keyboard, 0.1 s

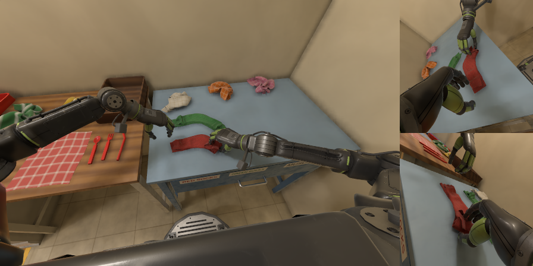R 76 530 335, -27 94 21, -73 -34 59, 39, tips 15 20 124, 21 74 125, 4 74 125, -12 75 122, -27 76 109. L -159 459 344, -1 100 -1, -96 -1 -28, 44, tips 15 -17 124, 21 -76 126, 4 -76 125, -13 -76 122, -28 -79 109. Base. Head -8 52. Camera 1374, 0 79 61, 100 0 0

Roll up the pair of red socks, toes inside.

R> x1 thumb 0 2 0 index 0 -3 0 middle 0 -2 0 ring 0 -2 0 little 0 -3 0
